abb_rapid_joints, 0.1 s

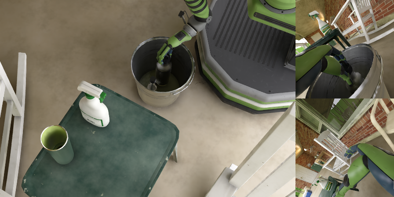R joints 11 56 5 105 98 55 -80, 626 -2 736, -22 97 -14, 98 21 -6, 118, tips 15 -28 141, 23 110 144, 6 110 144. L joints 1 113 -9 90 68 -84 16, 391 292 234, 16 44 -89, -36 -81 -46, 50, tips 15 -8 147, 23 -72 144, 5 -73 145. Torso joints 286. Camera 161 1153 1834, 13 -37 -92, -92 -40 3
T_ROB_R: MoveAbsJ [10.8,55.6,4.8,104.9,97.9,54.7,-80.3], vmax, fine, tool0;
T_ROB_R: g_MoveTo 118.1;
T_ROB_R: Set_thumb [15.1,-27.7,140.8];
T_ROB_R: Set_index [23.2,110.2,143.8];
T_ROB_R: Set_middle [6.2,110.4,143.8];
T_ROB_L: MoveAbsJ [0.8,112.9,-9.0,90.3,67.7,-83.8,15.9], vmax, fine, tool0;
T_ROB_L: g_MoveTo 49.9;
T_ROB_L: Set_thumb [15.5,-7.6,147.1];
T_ROB_L: Set_index [22.7,-72.4,144.5];
T_ROB_L: Set_middle [5.0,-72.6,144.9];
Set_torso [286.0];

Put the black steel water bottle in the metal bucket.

T_ROB_L: MoveAbsJ [1.1,114.3,-9.3,88.5,67.5,-83.4,15.5], vmax, fine, tool0;
T_ROB_L: g_MoveTo 34.6;
T_ROB_L: Set_thumb [16.6,-28.4,148.4];
T_ROB_L: Set_index [20.9,-54.5,139.7];
T_ROB_L: Set_middle [5.1,-63.1,142.1];
